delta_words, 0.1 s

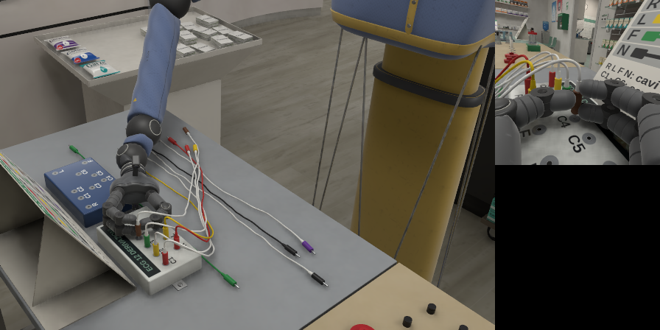R -204 763 936, 21 3 -98, -98 -5 -22, 3, tips 0 -14 159, 15 11 160, -15 12 160. Base. Camera 836, 2 54 84, 100 -3 0

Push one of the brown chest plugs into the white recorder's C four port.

R down 2 close 3t500507496i500495497m500495497 B500500500
